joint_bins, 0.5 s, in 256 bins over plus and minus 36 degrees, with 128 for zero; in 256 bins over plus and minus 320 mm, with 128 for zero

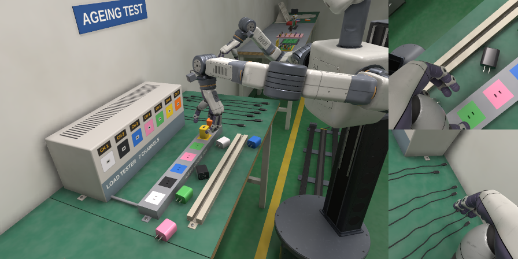R joints -28 67 69 123 84 -97 12, 357 -485 210, 0 0 -100, 100 0 0, 96, tips 15 -12 123, 21 106 124, 4 106 125, -13 107 122, -28 104 102. L joints 104 5 -100 70 -79 101 24, 589 -1 143, 44 -17 -88, 63 -64 44, 47, tips 15 -16 124, 24 -78 125, 6 -78 125, -10 -40 66, -22 -40 59. Torso joints 588. Base. Camera 725 856 608, -10 -87 -49, -99 16 -7

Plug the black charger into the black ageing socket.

128 128 128 128 128 128 128 255 128 128 128 128 128 128 128 128 128 128 128 128 128 128 128 134 152 121 174 94 107 82 124 128 128 128 128 128 128 128 128 128 128 128 128 128 128 128 128 128 128 128
